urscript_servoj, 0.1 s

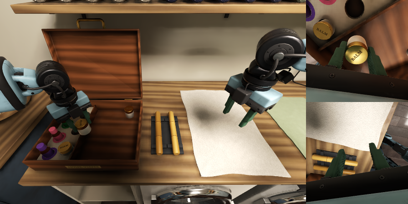R joints 137 53 -112 115 -72 85 -58, 421 -259 197, 0 0 -100, -90 -43 0, 50. L joints 118 54 -104 109 -85 83 -79, 457 271 111, 0 -1 -100, 73 -69 0, 43. Torso joints 478. Base. Head 0 42. Camera 147 0 505, 74 0 -67, 0 -100 0
servoj([2.3973, 0.9272, -1.9596, 2.0028, -1.2644, 1.4903, -1.0101]) # right
rq_move(139) # right
servoj([2.0543, 0.9344, -1.8124, 1.8957, -1.4818, 1.4478, -1.3855]) # left
rq_move(156) # left
set_torso([0.478])
set_base([0.000, 0.000, 0.0000])
set_head([-0.0005, 0.7333])

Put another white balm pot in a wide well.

servoj([2.0396, 0.9694, -1.8099, 1.7810, -1.4897, 1.4616, -1.4189]) # left
rq_move(178) # left
